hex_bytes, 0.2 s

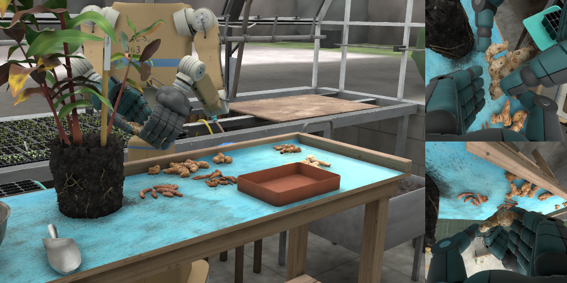R -266 356 1672, 71 67 -20, 39 -15 91, 64, tips 0 -48 179, 43 42 183, 14 42 183, -14 42 183, -43 42 183. L -199 401 1677, -50 85 -19, -32 3 95, 57, tips 0 43 181, 43 -39 184, 14 -39 184, -14 -39 184, -43 -39 184. Camera 563, 0 24 97, 100 -2 0

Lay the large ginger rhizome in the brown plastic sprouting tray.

800800800800800800B038008008008008008008008008008008008008008008007CB7EB734800800800A3C800800800800800800800800800800800800800800800
